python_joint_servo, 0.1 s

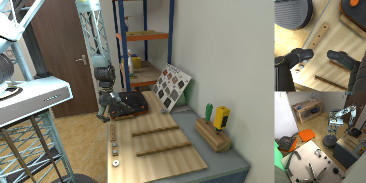R joints -59 39 7 136 -50 8 33, 242 389 109, 2 -1 -100, 15 99 -1, 32, tips 0 -29 158, 30 123 159, 0 26 160, -30 124 157. Torso joints 688. Base. Camera 798 -8 588, -60 68 -43, 77 64 -5
arm.servo_j([-1.028, 0.679, 0.129, 2.379, -0.871, 0.135, 0.580])
arm.gripper.move(0.032)
arm.move_thumb(0.000, -0.029, 0.158)
arm.move_index(0.030, 0.123, 0.159)
arm.move_middle(0.000, 0.026, 0.160)
arm.move_ring(-0.030, 0.124, 0.157)
torso.move(0.688)
base.move(0.000, 0.000, 0.000)

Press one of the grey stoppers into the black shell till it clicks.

arm.servo_j([-0.971, 0.661, 0.063, 2.409, -0.808, 0.082, 0.646])
arm.move_index(0.030, 0.126, 0.156)
